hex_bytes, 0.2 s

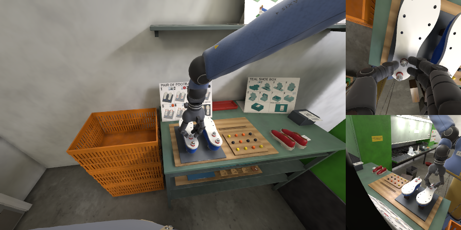R 97 479 420, 0 100 0, 94 0 35, 20, tips 0 -22 176, 15 20 178, -15 20 178. Base. Camera 638, 0 64 77, 100 0 0

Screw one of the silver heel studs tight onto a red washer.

7F17FB81C7FB80335DDE4800800800800800800800800800800800800
